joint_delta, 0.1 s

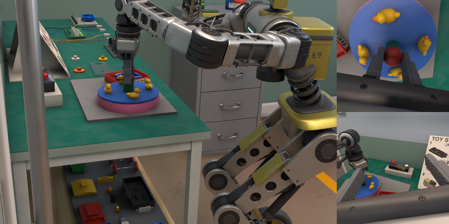R joints 58 41 -15 138 -122 72 19, 420 -110 301, 77 64 -7, 63 -74 22, 110. L joints 98 35 -83 87 -84 102 -134, 488 163 82, 0 0 -100, 12 99 0, 30. Torso joints 235. Base. Camera 458 1466 514, -6 -92 -38, -100 5 3

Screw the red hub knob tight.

R499500499499499499499500 L497499499500498499494470
